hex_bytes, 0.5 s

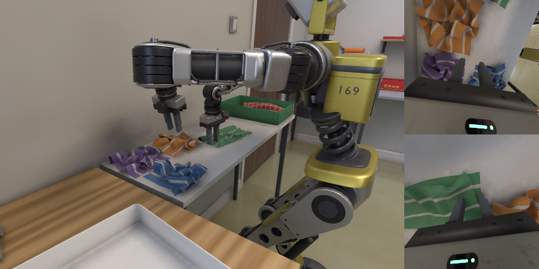R 49 398 985, 3 100 3, -68 4 -73, 31. L -96 289 834, 14 97 19, 81 0 -58, 31. Base. Camera 413, 0 35 94, 100 -1 0

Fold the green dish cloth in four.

7FD7E982380D7F880BC1E800800800800800800B85800800800
